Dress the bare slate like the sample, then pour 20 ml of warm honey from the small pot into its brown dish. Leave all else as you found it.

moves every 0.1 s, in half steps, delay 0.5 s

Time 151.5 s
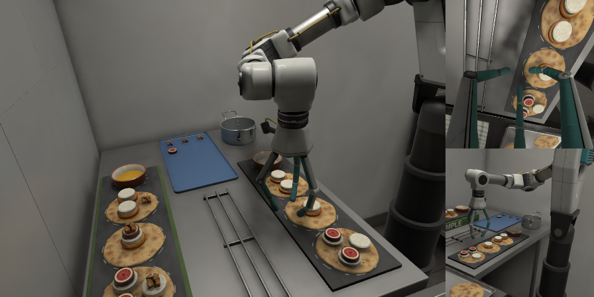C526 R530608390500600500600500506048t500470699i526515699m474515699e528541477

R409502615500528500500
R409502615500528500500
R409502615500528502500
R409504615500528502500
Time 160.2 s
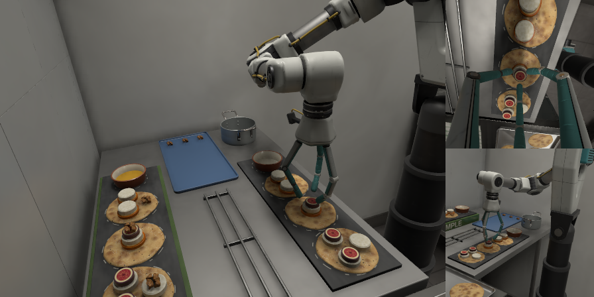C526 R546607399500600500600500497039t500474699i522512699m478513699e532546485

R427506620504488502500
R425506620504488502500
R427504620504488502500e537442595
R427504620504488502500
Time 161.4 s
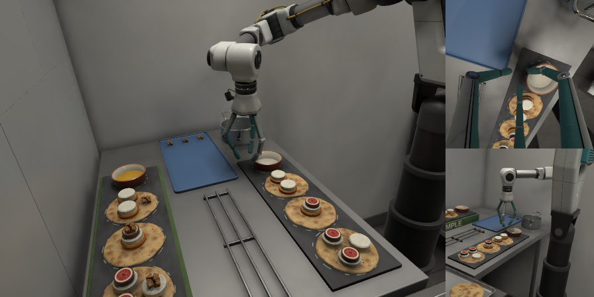C526 R512608453499600505599500513041t500473699i523514699m476513699e543524532

R427504618504488502500
R427504620504488502500
R427504620504490502500
R429504619502490502500
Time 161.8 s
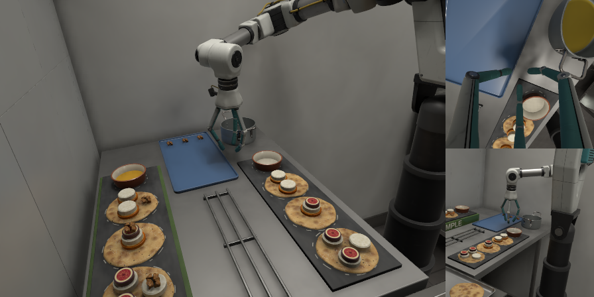C526 R498610474498600507598500522042t500473699i523514699m476513699e549518540

R433504615502492502500
R439506602502492502500
R448508587502494502500
R460510566
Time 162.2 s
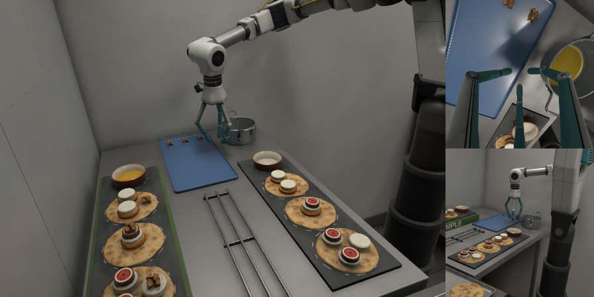C526 R486611494498600508596500528042t500473699i523514699m476513699e552515544

R471512549502498502500
R485508530502498502500
hold
hold
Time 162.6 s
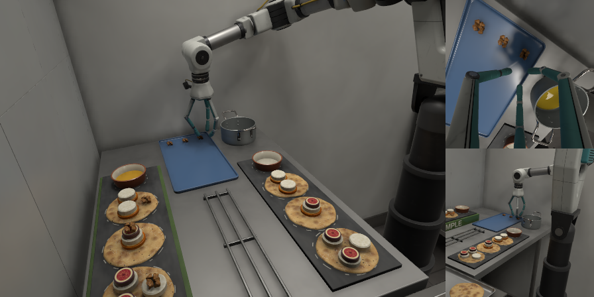C526 R474612512498600509595499533042t500473699i523514699m476513699e553514545

hold
hold
R502512500
R500524502
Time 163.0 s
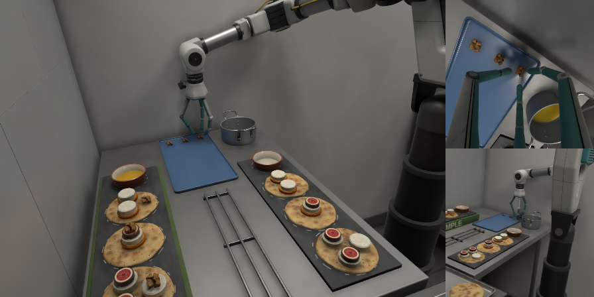C526 R469614520497599510594500534042t500473699i523514699m476513699e552515544

R500532504
R500528502
R502518502
hold
hold
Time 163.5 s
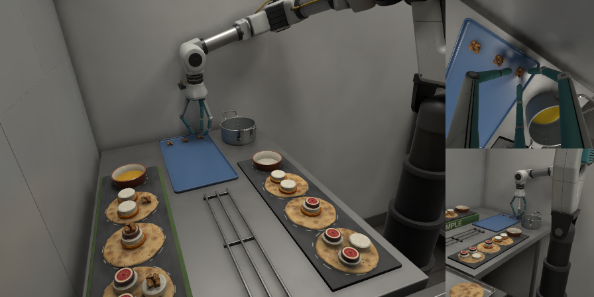C526 R469615520497599510594500534042t500473699i523514699m476513699e552515543

hold
hold
Rt500506500i496497500m504498500
Rt500511500i491494500m509495500
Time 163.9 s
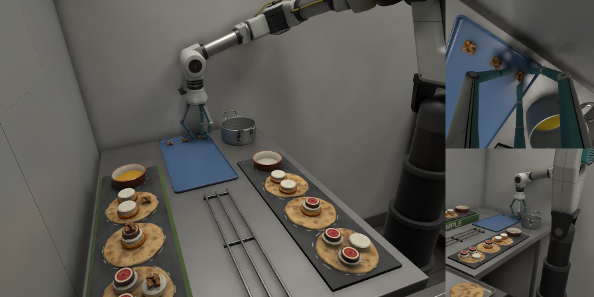C526 R469620521497599510594500534042t500473699i523514699m476513699e551518542

Rt500512500i490494500m510495500
Rt500505500i496498500m509495500
Rm501500500
Rt500504498i494497498m504497498
R505488493i493496498
R511470485t500505499m505497498
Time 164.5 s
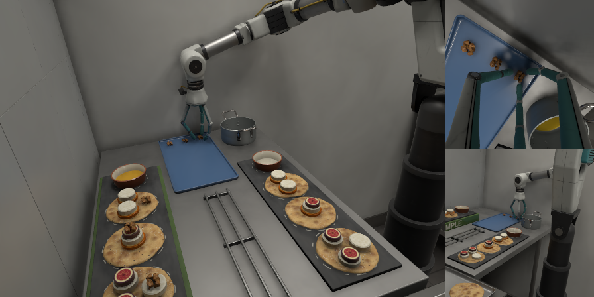C526 R469620521497599510594500534036t500476699i521512699m478512699e551518542

R526458461
R546458431
R563466402498500498500t500502500i498499500m502499500
R570476389t500499501i501501502m498501502
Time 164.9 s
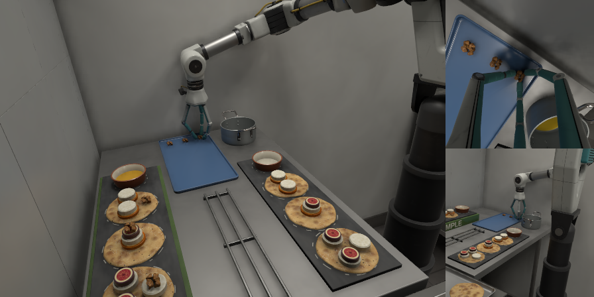C526 R469620521497599510594500534023t500483700i516509700m484509700e551518542

R556486412t500499500i500500501m499501501
Rt500498501i502501501m499500501
Rm501499500
hold
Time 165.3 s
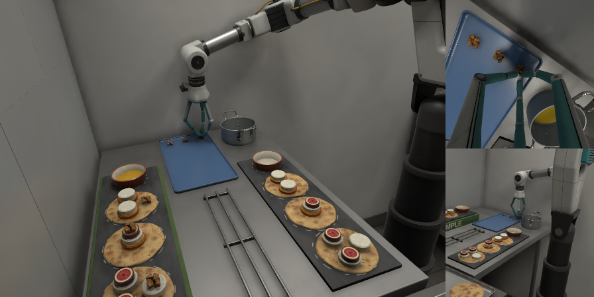C526 R471616518496599510594500534011t500488698i510506698m489507698e553515544

hold
R492492519500492500500t500499500i501501500m499501500
R478486538502482500500t500493500i506504500m494504501
R467488555502468498500t500488500i511506500m489506501
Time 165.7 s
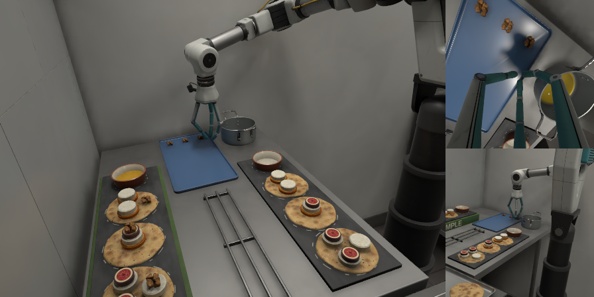C526 R481613502497599510594500534013t500488699i510506699m488507699e553515545

R464494562502458496500m491505500
R462502564502454496500
R462506564502454496500
R467510555502464498500
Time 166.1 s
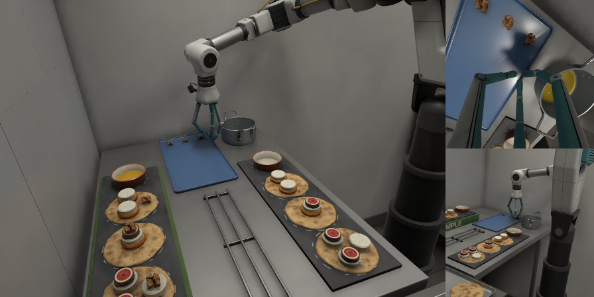C526 R481613502497600509594499535013t500487700i511507699m489506699e553515545

R474512547502476500500
R485508530502486500500
hold
hold
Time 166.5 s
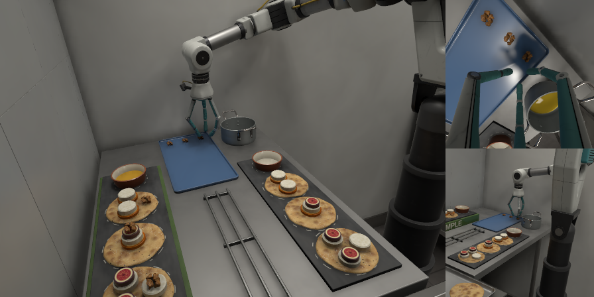C526 R475612512497600509585497553037t500475700i522512699m479512699e553514545

hold
hold
R504514498
R502528500
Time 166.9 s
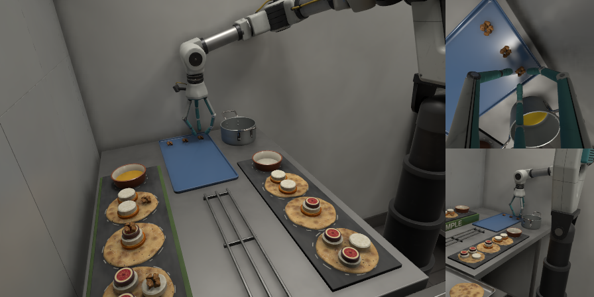C526 R470614520497600509575496566038t500475700i522513699m478512699e552515544

R504536500
R502530500
R504518500
R504508500
hold
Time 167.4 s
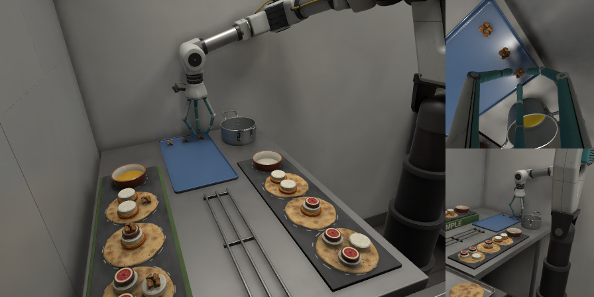C526 R469615520497599510574496567038t500475700i522513699m478512699e552516543

hold
Rt500503500i498499500m502499501
Rt500509500i493496500m507496500
Rt500512500i490494500m510494500
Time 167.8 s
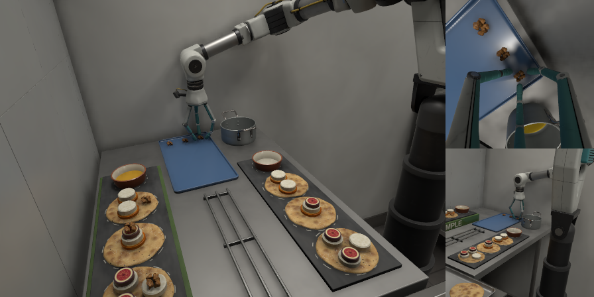C526 R469620520497599510574495567038t500475700i522513699m478512699e551518542

Rt500502499i498499499m502499499
R502496500t500504498i495497498m505497498
R506478495
R513456485i494497499m505497499
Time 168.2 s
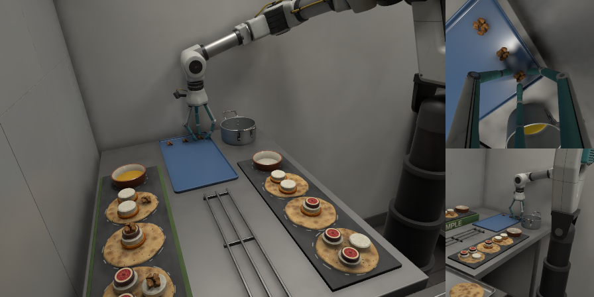C526 R469620520497599510574496567035t500476700i521512699m479512699e551518542

R530446455t500504500i495497499
R551450423500502500500
R566464395
R575474380498502500500
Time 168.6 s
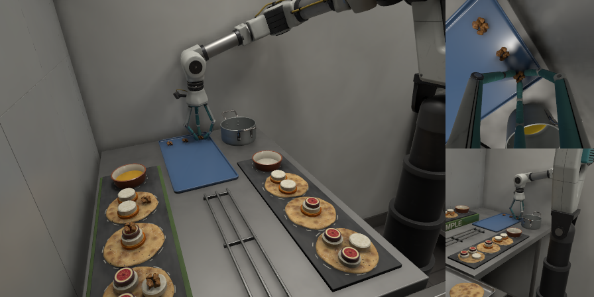C526 R469621521497599510574496567023t500483699i516509699m484509698e551518542

R579484376
R582488374498500498500
R582490374
R580490374496500498500
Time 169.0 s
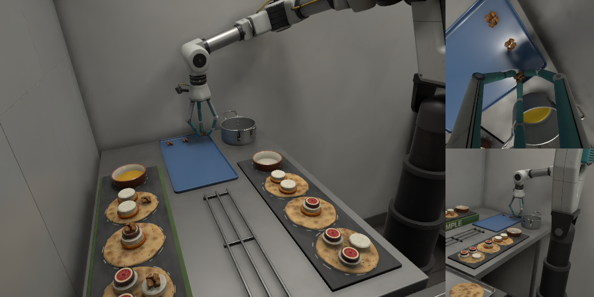C526 R474614513497599510574496567022t500484699i515509699m484509699e553515544

R580490374496502498500
R580490374
R580492374498502498500e470526465
R580492374498502498500
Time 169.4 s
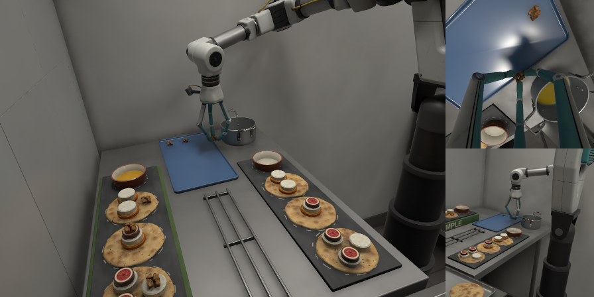C526 R486611494496600509575497566022t500484699i515509699m484509699e553515545

R580490374496500498500
R582492376
R581490376496500498500
R581490376
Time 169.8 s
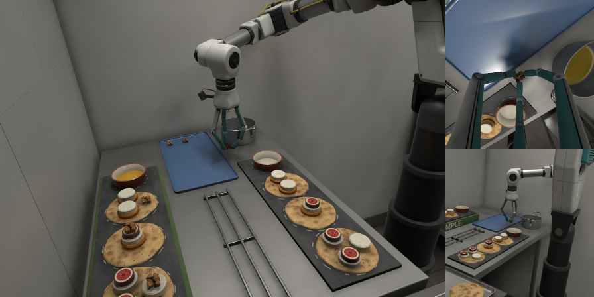C526 R499610474497600508575497566022t500484699i515509699m484509699e550519541

R580490374496502498500
R580492374
R581492376498502498500
R581492376498502498500
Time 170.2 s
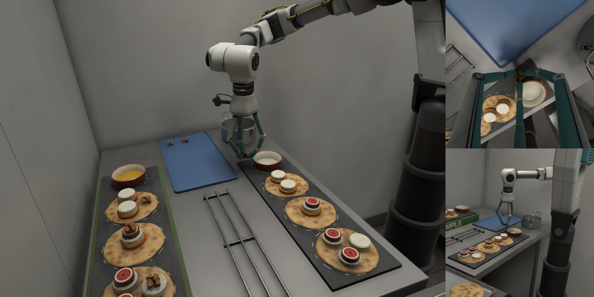C526 R511609454498600506575498566022t500484699i515509699m484509699e544524533

R581490376
R582490374496500498500
R580490374
R580492374
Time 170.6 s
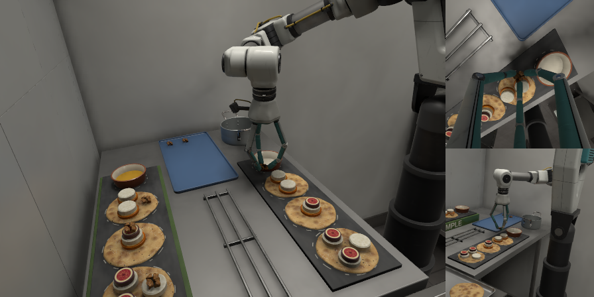C526 R524608434498600504576498565022t500484699i515509699m484509699e538532520

R581490376498502500500
R581492376496502500500e488512371
R582492376e488498371
R581492376e494496370
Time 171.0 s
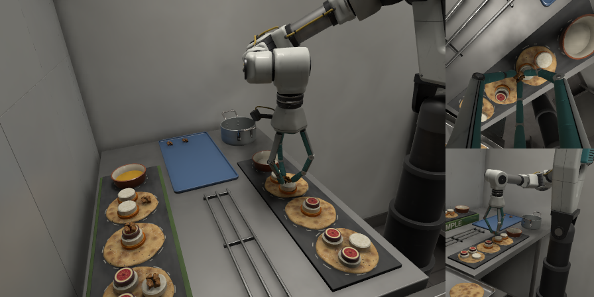C526 R537607414499600503576499565022t500484699i515509699m484509699e533540502

R579498378
R573506386
R560522410
R542538436498500500500
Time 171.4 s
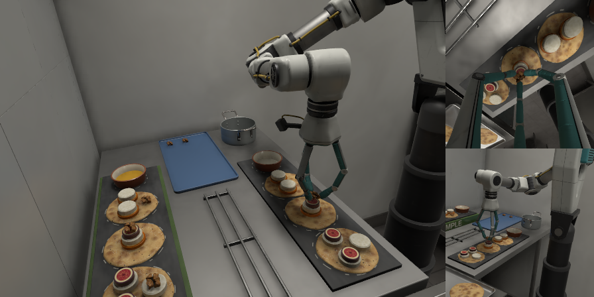C526 R549606394499600502577499564022t500484699i515509699m484509699e531546481

R525544465
R513540485
R506526495
hold
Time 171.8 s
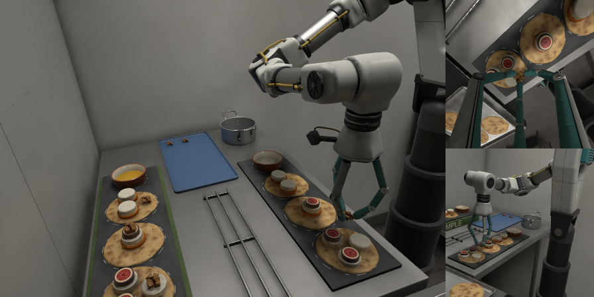C526 R561606375500600501577500564022t500484699i515509699m484509699e532546459

hold
hold
hold
hold
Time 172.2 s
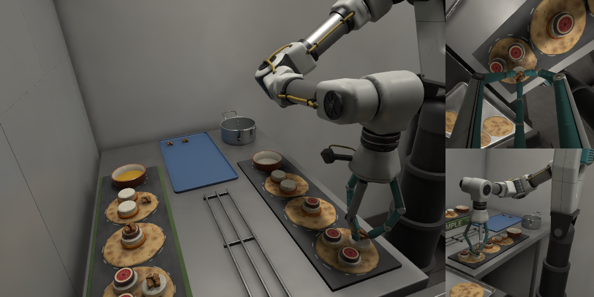C526 R565613369500600501577500564022t500484699i515509699m484509699e535549451

hold
R502500498
R502502498
Ri497496499
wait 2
R502498500t500503499i497498499m504498499
